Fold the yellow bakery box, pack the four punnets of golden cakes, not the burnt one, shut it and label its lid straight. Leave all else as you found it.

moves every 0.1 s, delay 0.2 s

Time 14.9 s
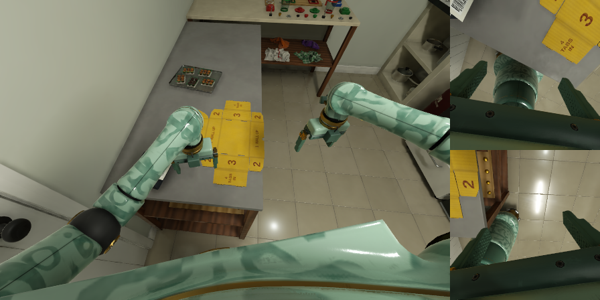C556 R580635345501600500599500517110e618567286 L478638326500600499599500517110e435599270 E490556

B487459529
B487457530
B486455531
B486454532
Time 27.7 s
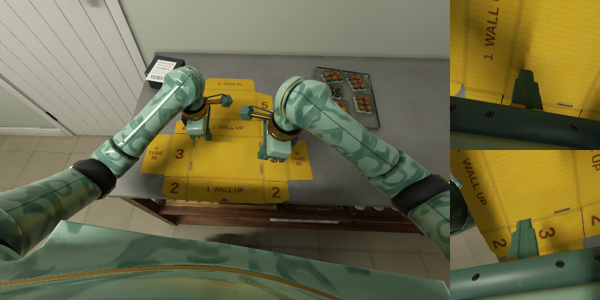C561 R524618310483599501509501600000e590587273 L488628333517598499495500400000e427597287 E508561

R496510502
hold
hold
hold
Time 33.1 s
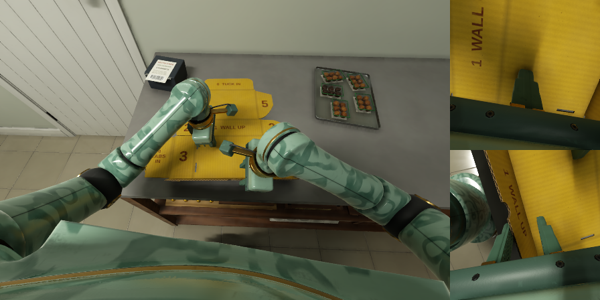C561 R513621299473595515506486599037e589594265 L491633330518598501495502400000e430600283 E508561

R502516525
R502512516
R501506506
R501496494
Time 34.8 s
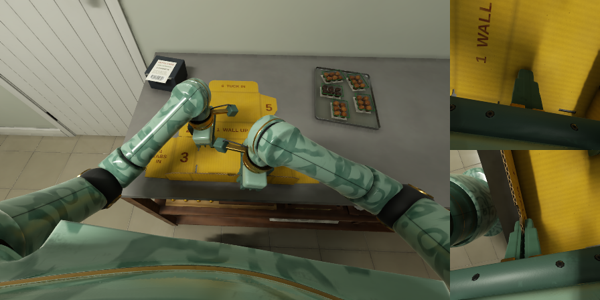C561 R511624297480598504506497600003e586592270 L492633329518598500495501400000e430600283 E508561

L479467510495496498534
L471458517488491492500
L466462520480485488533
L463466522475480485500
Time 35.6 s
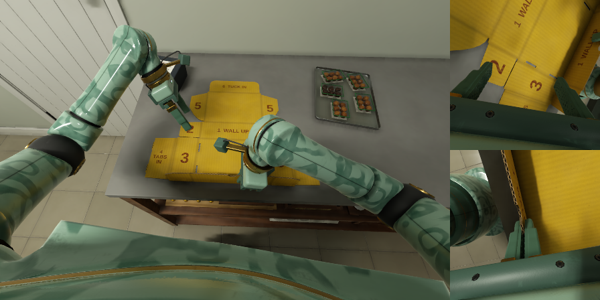C561 R511624296480598503507499600002e586591270 L469610342549581468524453415096e412583296 E508561

R500474499 L475494512473478483500
R500465499e502478521 L480505507473478483500
R500464499e502476522 L485513504474479484500
R500464499e502473523 L501524501478483486500
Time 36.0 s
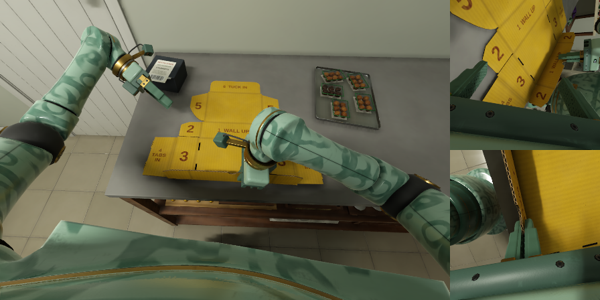C561 R511617295480598502507499600002e587588273 L459606348574555462530422446109e407578298 E508561

R500467499e502472521 L517529500484487490500
R500479499e501482512 L531522499491493495500
R500492499 L537509498
L539503498
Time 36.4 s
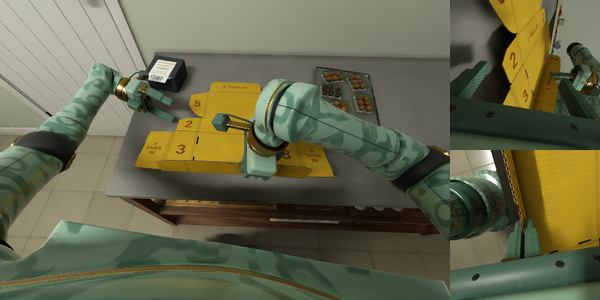C561 R511603295480598502507499600002e588577282 L461615348590529468523405478109e410582295 E508561

L539503498
L540502498
R500503500 L537501498
R500517500 L523501499
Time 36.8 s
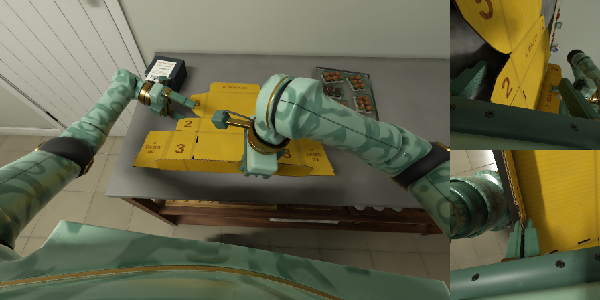C561 R511602295480598502507500600002e588575284 L480617348590529468523405479109e419588295 E508561

R500532500 L508500499
R500540500e496534473
R500539500e495532472
R501533499e495524477
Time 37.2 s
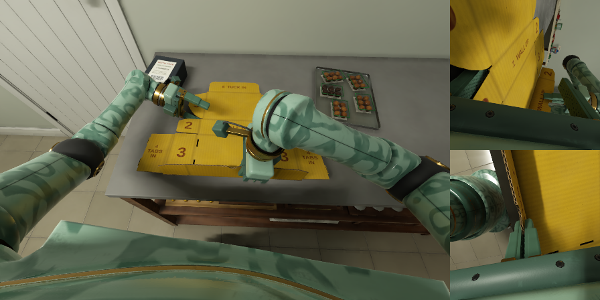C561 R511614295479598501506500600002e587585276 L486618347590529468523405478110e422589295 E508561

R501525499500501499516
R500514500
R500505500 L500500500
hold
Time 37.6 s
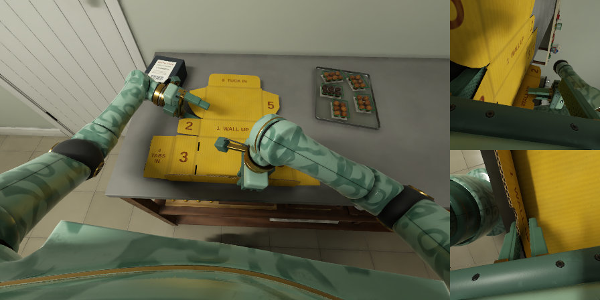C561 R511625295479598502507500600019e586592269 L485618347590529469523405479110e422589295 E508561

R500498500500500500511
R500491500
R500481500
R500468502500504500500
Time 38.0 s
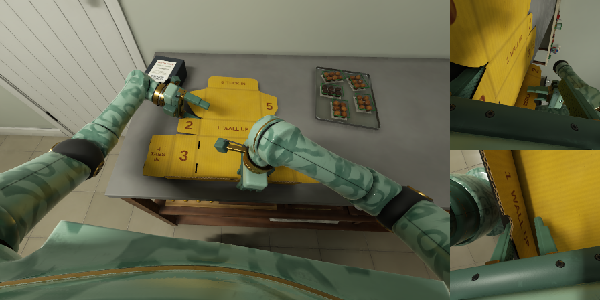C561 R511624295479598501507500600030e586592269 L486618347590529469523405478110e422589295 E508561

R500459506501511502511e504474524
R501470515502525504500e505484513
R502487522503537507510e504498500
R503500526504544508500e502509491
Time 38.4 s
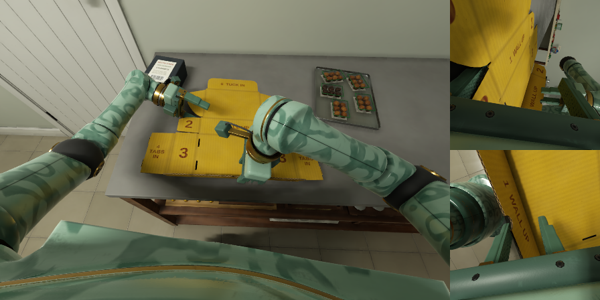C561 R512610299477597507525499597041e588583277 L486618347590529469523405478110e422589295 E508561

R503506525506545508511e499514487
R503513521509545508500e495520482
R503518516511544507512e490525478
R503523512513544507500
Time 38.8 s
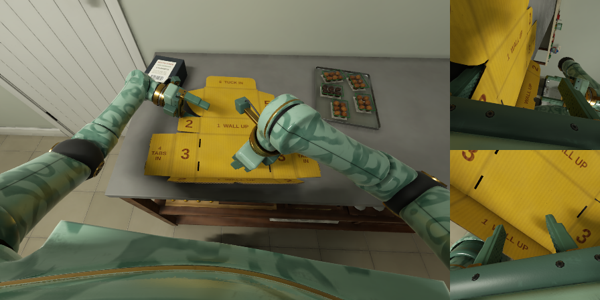C561 R513612309479593530578498563062e588588272 L486618347590529469523405479110e422589295 E508561

R503527510514542506506
R504535507513535504500
R503540504510526503500e490515480
R502535501505514502500e498507490
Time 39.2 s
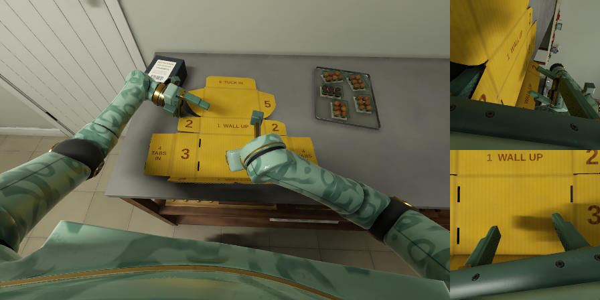C561 R514622314494585552599498513080e582597265 L486618347590529469523405479110e422589295 E508561

R501523499e502502496
R501513499e502500499
R501511499499500499500
hold
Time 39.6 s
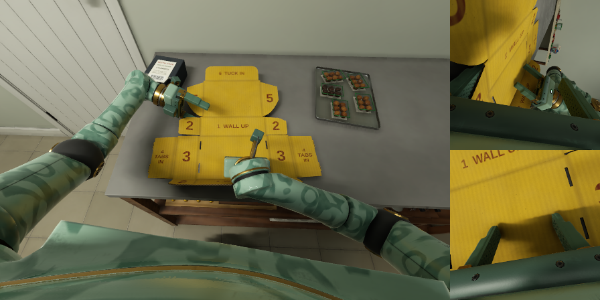C561 R515632315502581559600500496079e580601260 L486618347590529469523405478110e422589295 E508561

hold
R501509499 L500496500508497499497
L500494498516496497478e491516479
L498495494522499495500e493517476
L498498490526502494480
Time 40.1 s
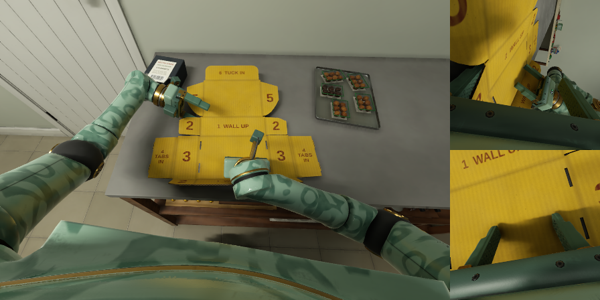C561 R515632315503581559600500495079e580601259 L486618347591530471523406475108e421590293 E508561

R500511499 L497500490528505495500
L498501490528506495480
L498501491528507495500
L499502491528507496482
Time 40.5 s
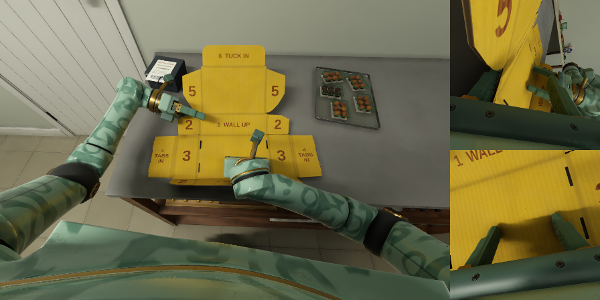C561 R515632315503581559600500495079e580601259 L484617344593532481516420443070e418597284 E508561

L499501492529507496500
L499501493528507496490
L500500491529505498500e509512481
L501500490528503499488e510514476
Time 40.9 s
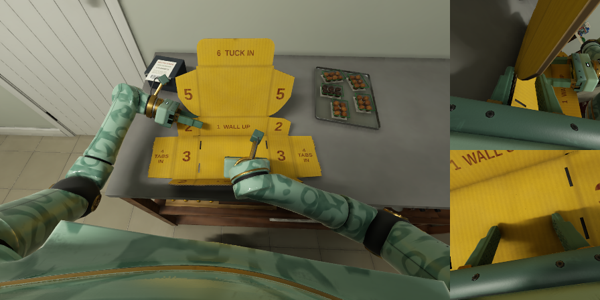C561 R515632314502581559600500495079e580601259 L483618341593534486506449414034e419601277 E508561

R501508499 L501500491526501500500e510512476
L501501494521501500487e509509480
L501501498512501500500
L502502501504501499500
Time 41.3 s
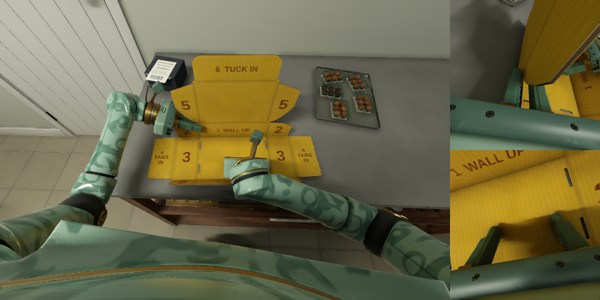C561 R515632314502581559600500496079e580601259 L483618338593536497501488401013e422606269 E508561

L502504502
L502507502
L502508501
hold
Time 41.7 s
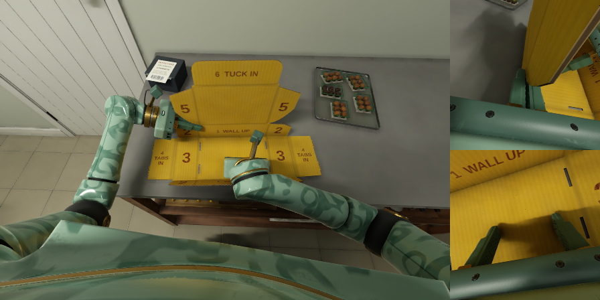C561 R515632315502581559600500496080e580601260 L483619338593536500501498400002e424607267 E508561

hold
R509487505497496501497
R520468510495492504477e526486509
R534465512491489512500e551473506
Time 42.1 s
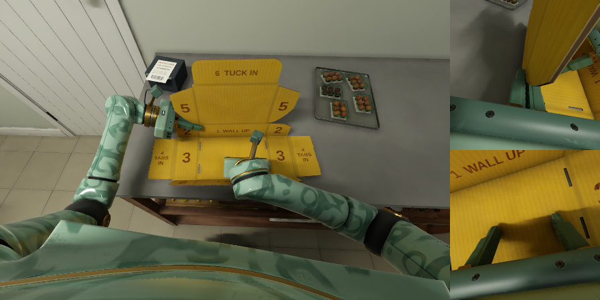C561 R515632315502581558600500496080e580601260 L483619338593536500500498400002e424607268 E508561

R543476508487487519478e569464493 L502508500
R548482506484486523500
R548483507483486526480
R544483517483488528500
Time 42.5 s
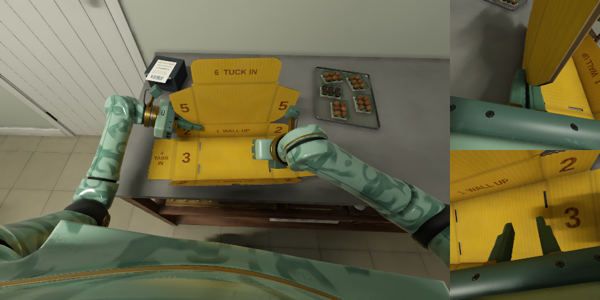C561 R530620318477586545597521511035e599591260 L482618338594535500501498400003e424607267 E508561

R539483529483490530485
R532485541483492530500
R524489547484493528500
R511497550488495522500
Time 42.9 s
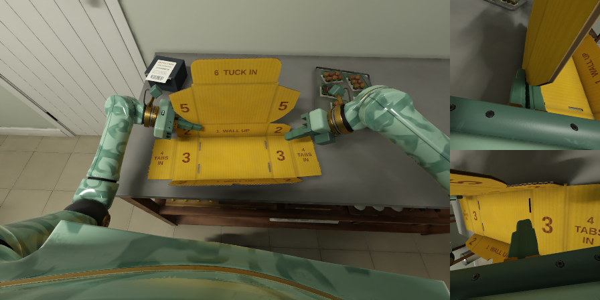C561 R548613327438576518578560515000e618577254 L482619338594535500501498400003e424607267 E508561

R500506550491498515500
R490520533494499508500
R485532511
R488532490502501498500
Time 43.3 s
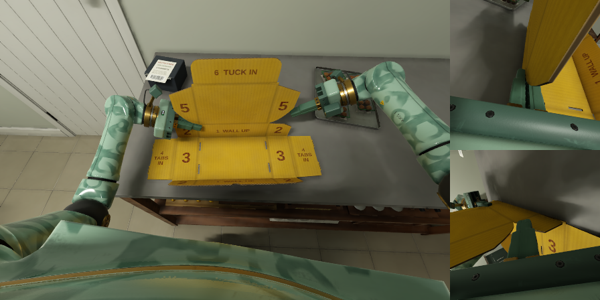C561 R551615347417556502556583507000e602576275 L482618338594535500501497400003e424607267 E508561

R494524478505502495500
R500514471508502491500
R500507469511502488500
R494503470512503487500
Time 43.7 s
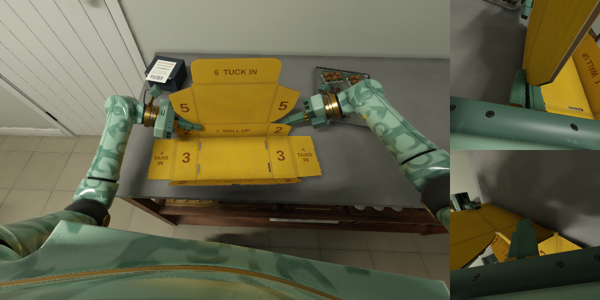C561 R548625340421561507561578512000e605582267 L482618338594535500500498400003e424607267 E508561

R487502473512505488500e517505467
R479501478510507488500e508507476
R473501485508511488500
R470501494505514489500
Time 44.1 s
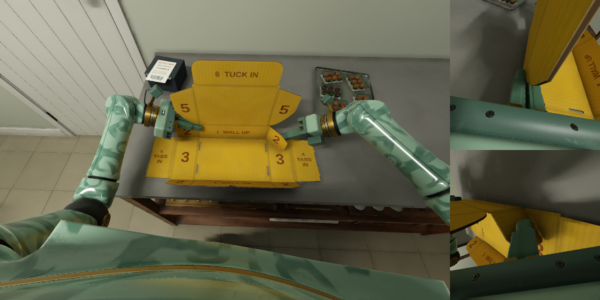C561 R543625329435572524576563519000e612584253 L482619338594535499499498400003e424607268 E508561

R469500501504516490500
R470500511503518490500
R473500519502518491500
R483499517501512494500
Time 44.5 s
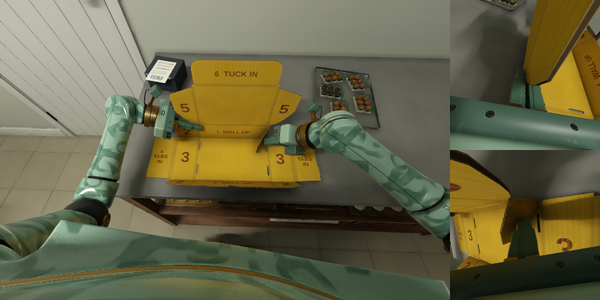C561 R532625328451578539586551506000e609587253 L482619338594535499500498400003e424607268 E508561

R494499507500505497500
R510490492498499501500
R524479480497495504500
R532477475491487510500
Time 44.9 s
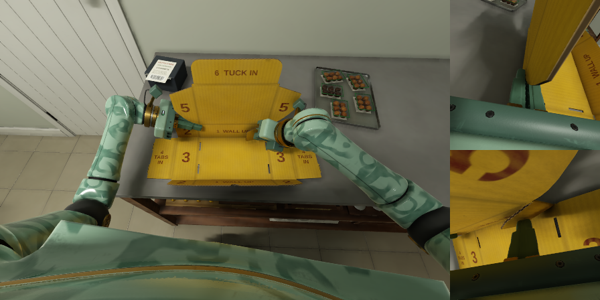C561 R527623331462581545589545495000e601591259 L483619338594534500500498400003e424607267 E508561

R532479475484479518500e541469485
R531482472482477521500
R531487465484480519500
R522493472490487513500
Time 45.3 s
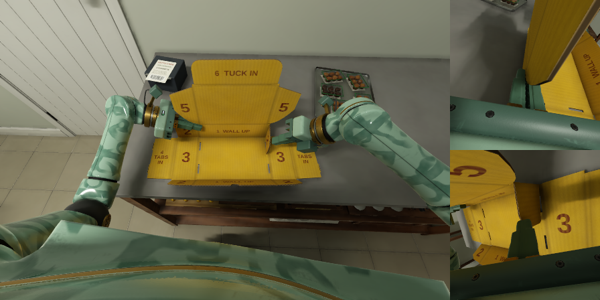C561 R540615319438576519578563505000e617580252 L482619338594535500500498400003e424607267 E508561

R510497488
hold
hold
R500500500
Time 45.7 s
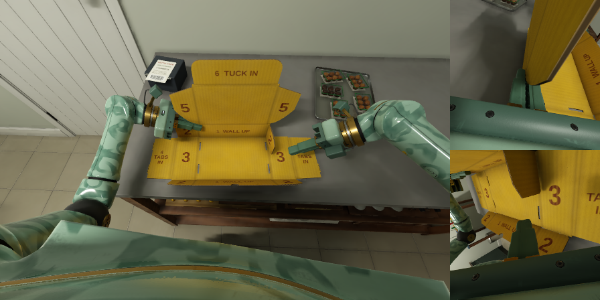C561 R546613312428569505569572508000e621577247 L483619338594535500500498400003e424607267 E508561

R503501494499500501500
R510506476497500501500
R517510460496500501500
R521511452495500501500
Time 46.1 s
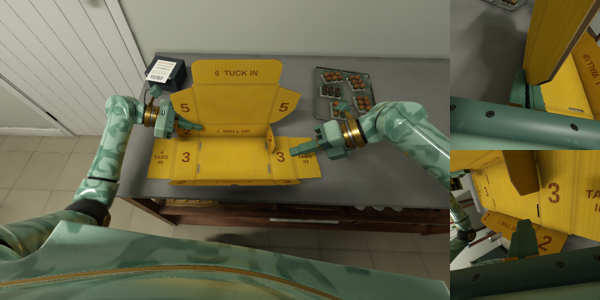C561 R547613310427569505569572507000e622576246 L483619338594535500500498400003e424607267 E508561

R519511453495500502500
R512511459496500502500
R504513468497499501500
R492515482
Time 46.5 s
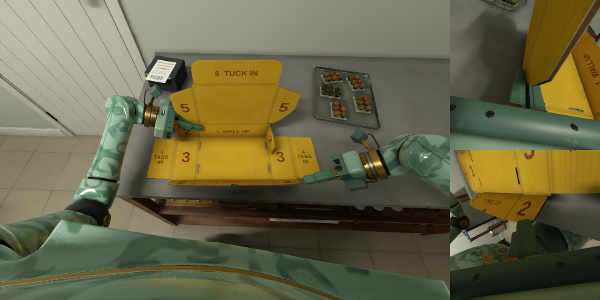C561 R554618288426567500567574502000e631567228 L482619338594535500500498400003e424607267 E508561

R483519493
R482523499
R487520505
R496504515
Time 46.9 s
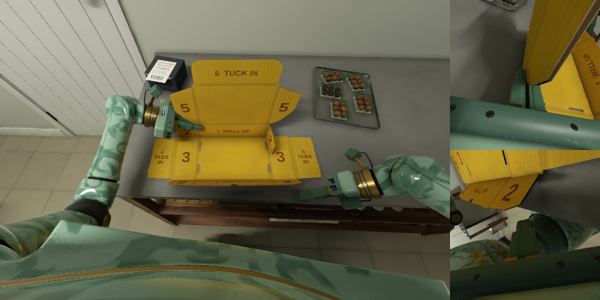C561 R550626283426567499567574502000e629571226 L483619338594535500500498400003e424607267 E508561

R501490525
R501484531
R496485533
R489486532
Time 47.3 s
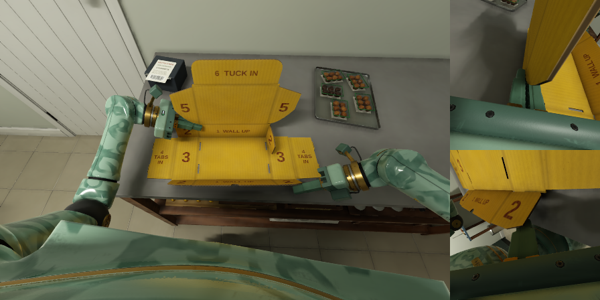C561 R549624292426567499567574502000e626575233 L482619338594535500500498400003e424607267 E508561

R481487527
R473489517
R468492506
R468497494e488513506
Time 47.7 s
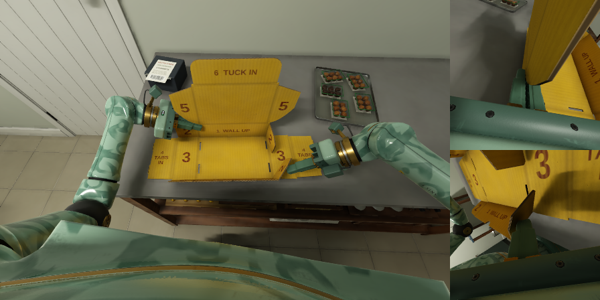C561 R542619302426567498567574501000e621578243 L482618338594534500501498400002e424607267 E508561

R471503484
R475509478
R480512478
R489508487
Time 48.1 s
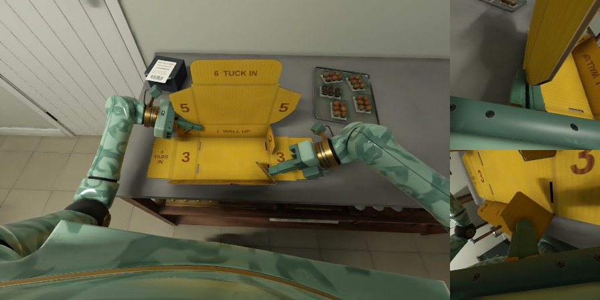C561 R529620297426567499567574501000e617583244 L482619338594534499500498400003e424607268 E508561

R500500499500500500500
R513488515501500498500
R523478526502501495514
R526475533506501489500
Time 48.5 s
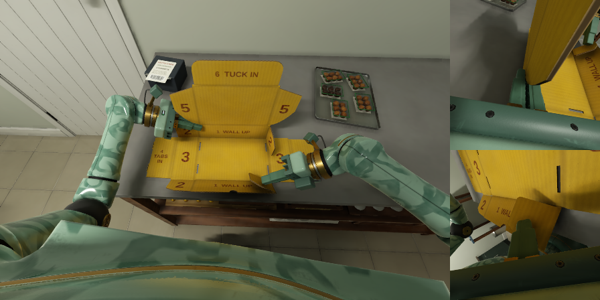C561 R529620296426568499568574502000e617583244 L483619338594535499500498400003e424607268 E508561

R525476536510502483516
R523479537514503477500
R518485535518506473511
R509495529523509471500e487500524
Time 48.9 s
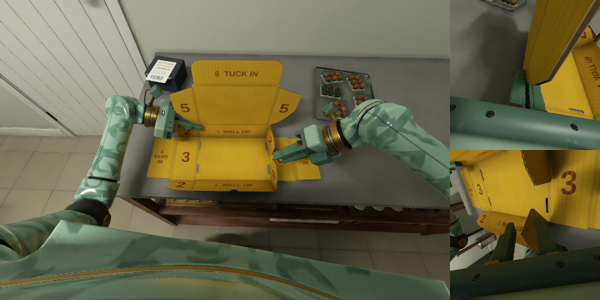C561 R538611308440579508580560507029e620576251 L483619338594535499500498400003e424607267 E508561

R500504523526511471510e477514521
R494508519528512471500
R492507515526512475500
R493503508516507486500
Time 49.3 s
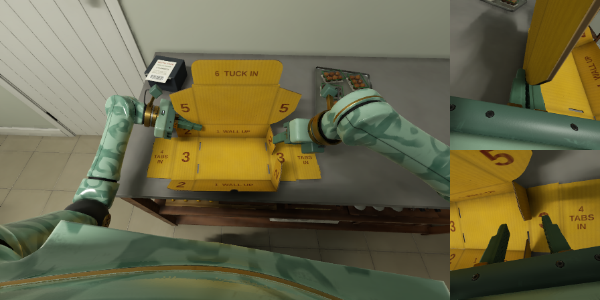C561 R541610320485587546599513507050e611578263 L483619338594535500500498400003e424607267 E508561

R497501502506502495500
hold
hold
hold
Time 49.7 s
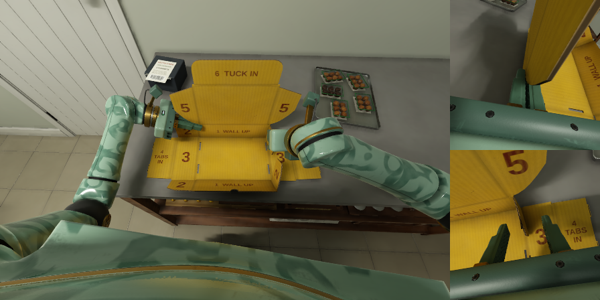C561 R540611322499581559600500502050e605582266 L482619338594535500500498400003e424607267 E508561

hold
R499501500
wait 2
R499509488500502500500
R499518477500503500497
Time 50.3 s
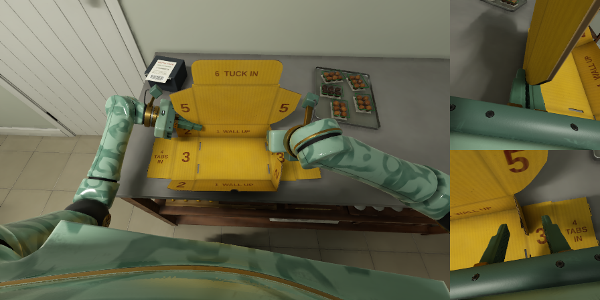C561 R539611322499581559600500502050e605582266 L483619338594535500500498400003e424607267 E508561

R499526474
R499529479
R499531483
R499531486
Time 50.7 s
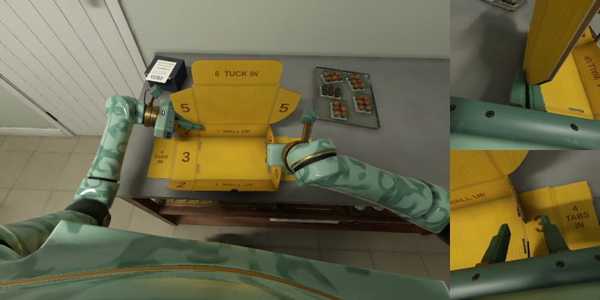C561 R539617315501581559600500499047e605586260 L483619338594535500500498400003e424607267 E508561

R499526492e501504492
R499519498500500500497e500501498
R500507510
R500502518499500500491
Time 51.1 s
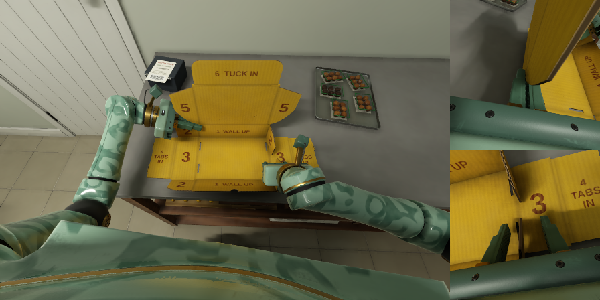C561 R538630309501581559600500499046e606589254 L483618338594535500500498400003e424607267 E508561

R500501524497501500500
R498505524495501500480
R496509523493500500500
R495512520492500499500
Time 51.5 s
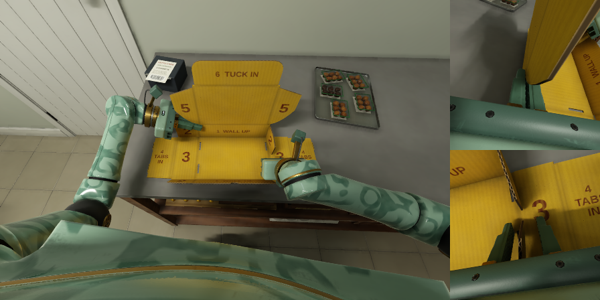C561 R538630314501582557600500499035e605588258 L483619339594535500500499400002e424607268 E508561

R496510512495500499500
R498507506499501500485
R497507505
R499507504
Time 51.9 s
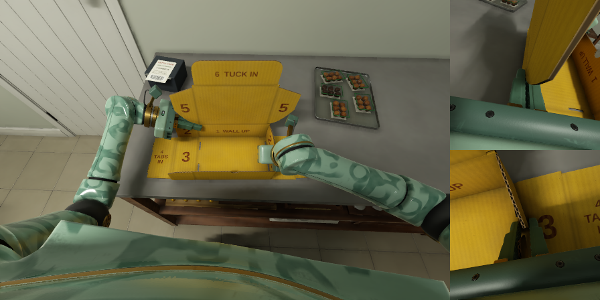C561 R537632321500588548600500500004e601587265 L482619339594534500501499400002e424607268 E508561

hold
hold
hold
L500501502500500500500
hold
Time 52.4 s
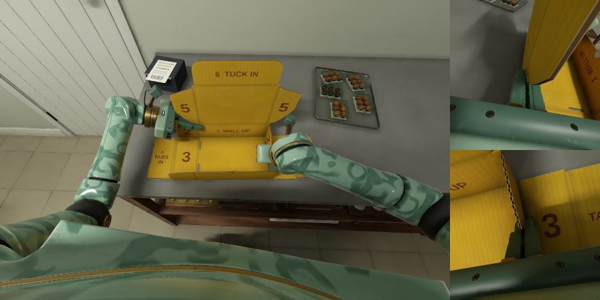C561 R536632321500588548600500499002e601587265 L483619339594534500501499400002e424607268 E508561

hold
hold
hold
L500501500500500500518
L497500500500500501520
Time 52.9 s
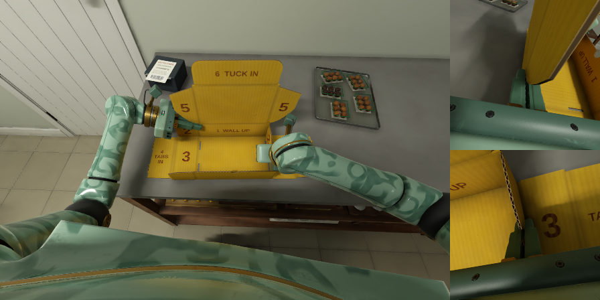C561 R536632321500588548600500499002e601587264 L483618339594534500501499400002e424607267 E508561

L480496499
L462492499498500501495
L453488501492497502500
L456485505484492503492e465486502
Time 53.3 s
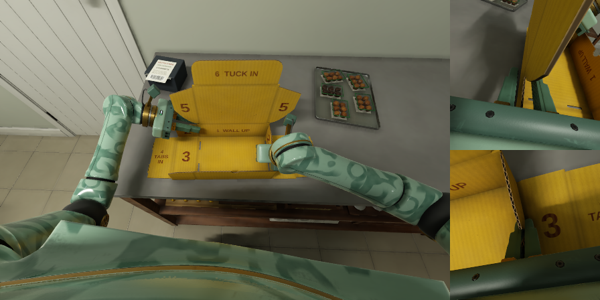C561 R536632321500588548600500499002e600587264 L479618338594535500501499400022e421606267 E508561

R501506502 L470488508473487504500e472486505
L485494510464482505491
L495498512459479506500
L500500511459478505500
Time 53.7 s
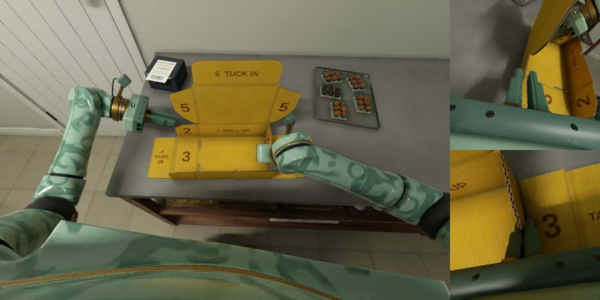C561 R536632321500588548600500499002e601587264 L462612340592539502512477403009e407601268 E508561

L503501511460477505500e489488511
L505502510460477504500e492489511
L507501510461476504500e493489512
L508504509464477504500e495490511
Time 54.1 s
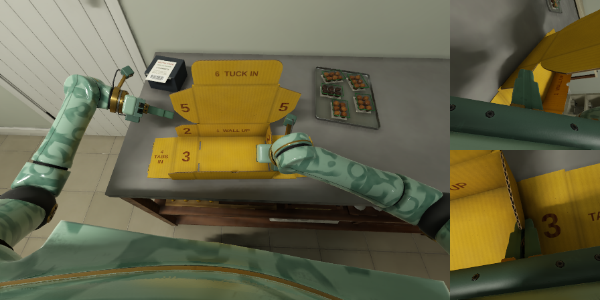C561 R536632321500588548600500499002e601587264 L462612345587550504544428447000e399594273 E508561

L512517505477485502500e505500505
L514529499491494501500e512510497
L512529487501499502500
L506520477505499505500
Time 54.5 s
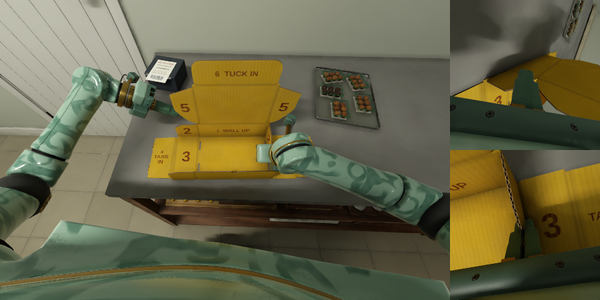C561 R536632321500588548600500499002e601587264 L465615347583555504556417492000e399592276 E508561

L502510470509498509500
L503504469512498512500
L509502471512497513500e494506469
R501506502 L516501475511495513500e503509474
